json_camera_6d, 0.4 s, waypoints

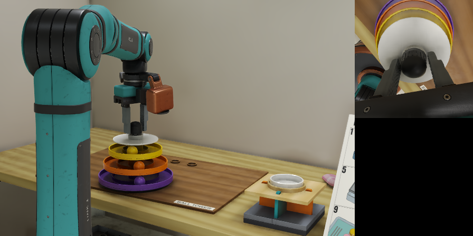R -116 27 1534, -1 98 20, 77 -12 63, 44. Camera 507, 1 -98 -21
{"arm": {"position": [-0.116, 0.027, 1.534], "rotation": [-0.639, -0.162, 0.752, 0.769, -0.120, 0.627], "gripper": 0.044}}

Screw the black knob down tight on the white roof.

{"arm": {"position": [-0.116, 0.027, 1.533], "rotation": [-0.982, 0.026, -0.186, -0.187, -0.198, 0.962], "gripper": 0.044}}
